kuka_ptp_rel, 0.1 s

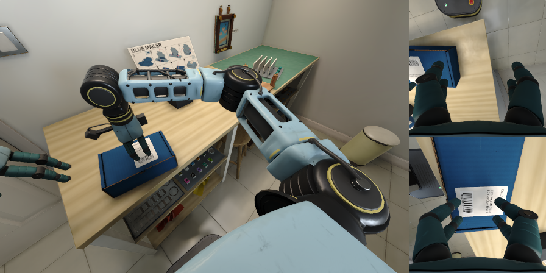R joints 98 22 -86 93 91 -95 76, 478 -38 917, 10 -1 -99, 99 -8 10, 57, tips 18 -37 131, 19 36 131, -19 37 131, -19 -37 131. L joints 98 51 -76 104 102 -105 -38, 451 197 975, 1 -5 -100, 8 100 -5, 112, tips 19 66 131, 19 -66 131, -19 -66 131, -19 66 131. Torso joints 574. Base. Head -36 47. Camera 118 -46 1274, 55 -40 -73, -59 -81 0

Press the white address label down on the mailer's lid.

R: PTP_REL {A1 -0.70, A2 -0.05, A3 -0.16, A4 -0.48, A5 -0.10, A6 0.31, A7 -0.42}
R: GRIP(57.1)
L: PTP_REL {A1 0.08, A2 0.08, A3 -0.06, A4 0.10, A5 0.06, A6 0.04, A7 0.03}
